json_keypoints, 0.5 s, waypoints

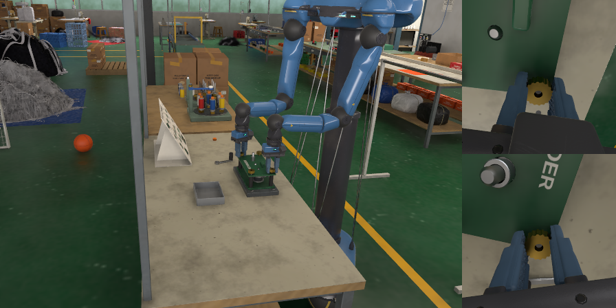R 439 -201 909, 0 -1 -100, 100 -9 0, 27. L 464 30 909, 0 0 -100, -83 55 0, 27. Base. Camera 1689 1078 1621, -63 -68 -37, -74 67 3
{"right": {"points": [439.3, -200.6, 1028.9, 415.7, -199.0, 908.9, 462.2, -203.3, 908.8]}, "left": {"points": [463.7, 30.0, 1029.4, 444.3, 42.8, 909.3, 483.4, 16.9, 909.4]}, "base": [0.0, 0.0, 0.000]}

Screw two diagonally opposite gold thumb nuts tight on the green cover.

{"right": {"points": [438.2, -200.2, 1029.5, 434.8, -190.9, 909.5, 442.7, -209.8, 909.5]}, "left": {"points": [465.0, 30.4, 1030.0, 465.8, 40.1, 910.0, 463.9, 20.2, 910.0]}}
